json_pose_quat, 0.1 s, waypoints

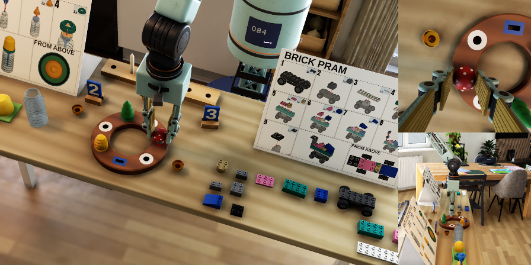R 831 -178 67, 0 0 -100, 0 -100 0, 42. Camera 1690 69 1123, -64 -10 -76, -27 96 10
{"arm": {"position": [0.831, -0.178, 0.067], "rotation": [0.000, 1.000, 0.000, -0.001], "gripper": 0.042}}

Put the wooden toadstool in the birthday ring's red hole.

{"arm": {"position": [0.831, -0.179, 0.067], "rotation": [0.000, 1.000, 0.000, 0.000], "gripper": 0.053}}
